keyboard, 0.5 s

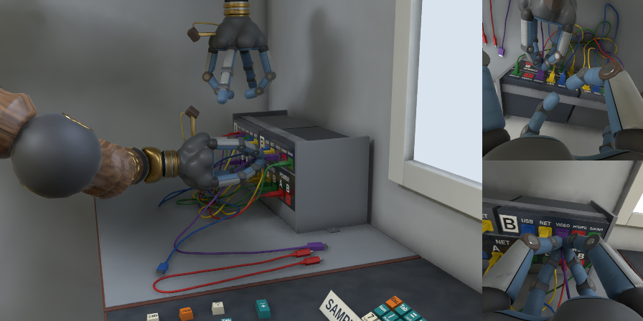R 29 262 1109, 96 4 28, 20 61 -77, 1, tips 0 -13 178, 11 -1 177, -1 8 177, -10 1 178. L -7 130 1158, 0 100 0, -97 0 23, 24, tips 0 22 163, 146 0 158, 0 -22 162, -146 0 158. Base. Camera 1209, -1 23 97, 100 3 0

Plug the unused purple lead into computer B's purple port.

R> d6 r1 s1 k5 l2 x1 thumb 0 7 -5 index -9 0 -9 middle 0 -10 -9 ring 10 1 -9
